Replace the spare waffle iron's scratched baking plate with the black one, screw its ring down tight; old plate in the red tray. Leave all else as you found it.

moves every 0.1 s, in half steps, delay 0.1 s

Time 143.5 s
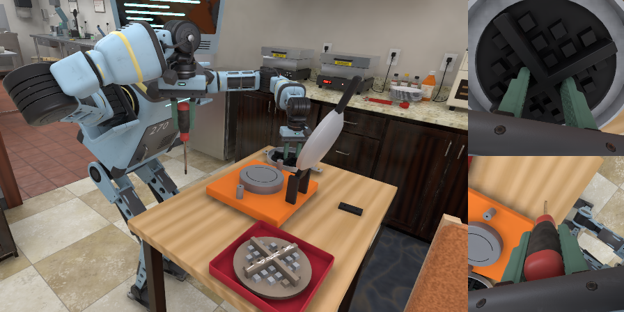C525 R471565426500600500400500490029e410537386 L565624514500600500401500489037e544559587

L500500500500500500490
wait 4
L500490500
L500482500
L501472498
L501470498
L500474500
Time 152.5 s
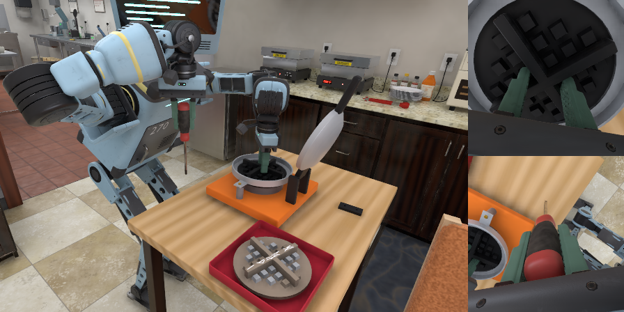C525 R471565426500600500400500490029e410537386 L530608457500600500488500599037e533554533

L500504500
hold
hold
hold
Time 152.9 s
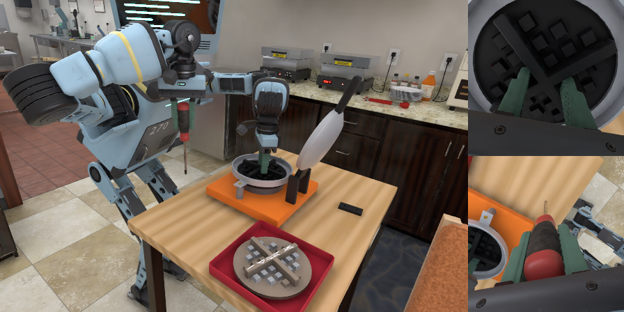C525 R471565426500600500400500490029e410537386 L530608457500600501488499599037e533554533

hold
hold
hold
hold
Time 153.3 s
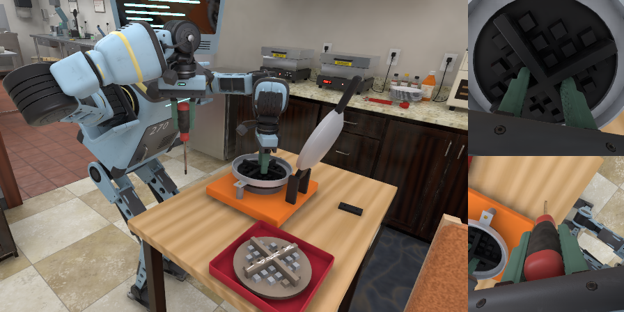C525 R471565426500600500400500490029e410537386 L530608457500600501488499599037e533554533

hold
hold
hold
L502500501
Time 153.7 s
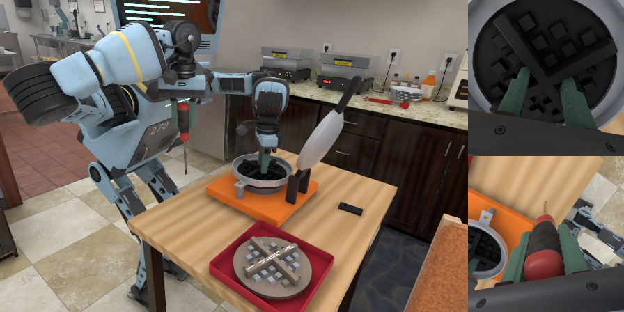C525 R471565426500600500400500490029e410537386 L530608457500600501488499599037e533554533

hold
hold
L502504501
L502506501
L502508501
L502510501
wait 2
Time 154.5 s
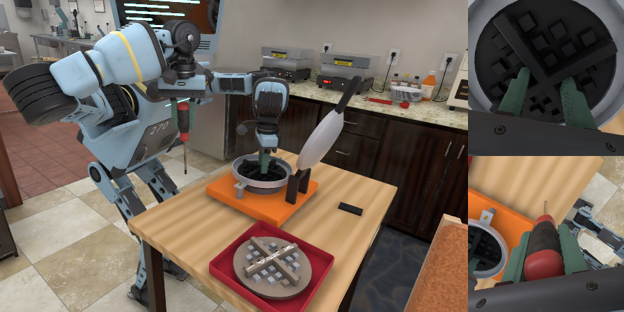C525 R471565426500600500400500490029e410537386 L530608457500600501488499599037e533554533

L502508501
L502512501498500499521
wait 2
L500510504
L500508506
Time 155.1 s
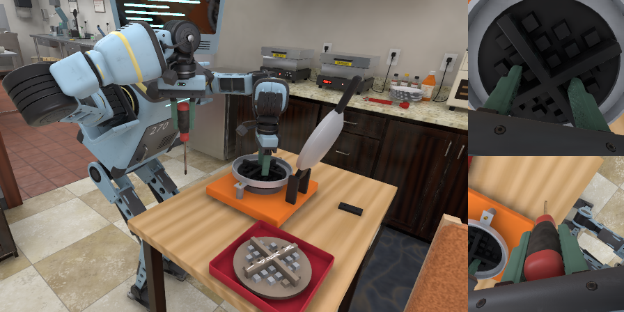C525 R471565425500600500400500491029e410537386 L530609456500600500488500599056e533554533

L500498506
L500486506
L499462502499498502500
L497448501499496504500
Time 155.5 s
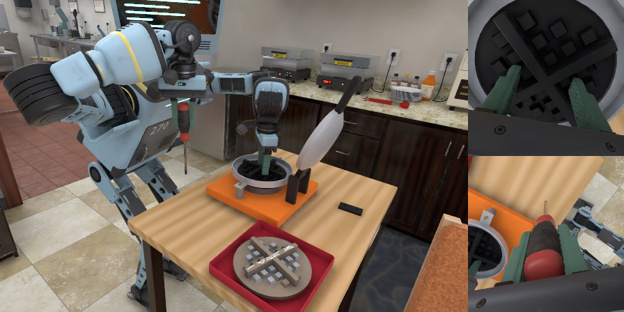C525 R471565426500600500400500490029e410537386 L530607457500600500488500599058e533552534

L493454508494492510500
L487468517489486517500
L484478524484480524497
L481482527480476529500
